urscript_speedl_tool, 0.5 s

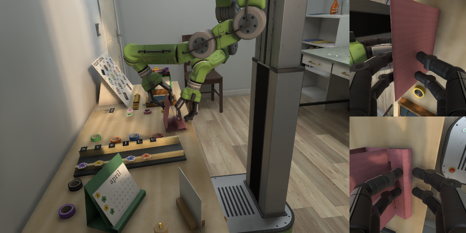R 9 481 1090, -35 93 -5, 92 36 14, 13, tips 19 -14 146, 18 15 146, -18 15 147, -18 -19 148. L -68 391 1073, 47 88 7, -87 47 -13, 25, tips 18 20 147, 18 -21 147, -18 -22 147, -18 20 147. Base. Camera 503, -3 40 92, 100 7 0

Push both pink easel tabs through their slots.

speedl(in_tool([-0.002, -0.010, -0.007, 0.00, 0.00, 0.00]), a=5) # right
rq_move(230) # right
set_thumb([0.000, 0.000, 0.002]) # right
set_index([0.000, 0.000, 0.000]) # right
set_middle([0.000, 0.000, 0.000]) # right
set_ring([0.000, 0.005, -0.004]) # right
speedl(in_tool([0.003, -0.009, 0.004, 0.00, 0.00, 0.00]), a=5) # left
rq_move(219) # left
set_thumb([0.000, 0.000, 0.000]) # left
set_index([0.000, 0.000, 0.000]) # left
set_middle([0.000, 0.002, -0.002]) # left
set_ring([0.000, 0.000, 0.000]) # left
set_base([0.000, 0.000, 0.000])
